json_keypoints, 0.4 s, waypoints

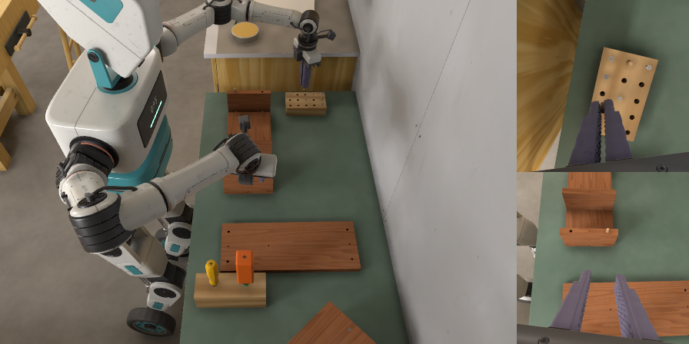R 420 -98 283, 0 46 -89, 100 0 1, 34. L 517 507 97, 1 0 -100, 50 -87 0, 6. Base. Camera 544 -787 1180, -10 61 -78, 99 15 -1
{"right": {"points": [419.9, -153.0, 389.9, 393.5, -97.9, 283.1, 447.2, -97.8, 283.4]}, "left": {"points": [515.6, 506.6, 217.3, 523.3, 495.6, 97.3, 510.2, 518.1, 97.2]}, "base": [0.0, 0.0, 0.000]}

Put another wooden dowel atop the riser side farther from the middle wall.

{"right": {"points": [419.7, -153.0, 389.9, 393.3, -97.9, 283.2, 447.0, -97.8, 283.5]}, "left": {"points": [438.2, 466.1, 260.0, 444.0, 457.4, 140.1, 433.9, 474.8, 140.0]}}
